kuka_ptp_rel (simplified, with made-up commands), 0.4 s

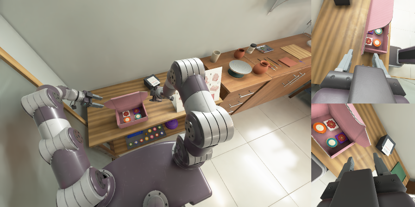R joints 6 5 60 93 -47 -21 -25, 497 -177 977, 60 20 -78, 77 -41 49, 60. L joints 15 73 -14 75 -137 -65 50, 572 179 965, 2 -64 -77, -100 -1 -1, 60. Torso joints 773. Base. Head -20 56. Camera 6 -24 1637, 53 -19 -83, -34 -94 0

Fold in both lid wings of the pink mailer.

R: PTP_REL {A1 5.73, A2 32.92, A3 -40.76, A4 -0.36, A5 -61.26, A6 -14.94, A7 50.09}
L: PTP_REL {A1 0.08, A2 -0.22, A3 0.12, A4 0.08, A5 -0.29, A6 -0.41, A7 0.24}
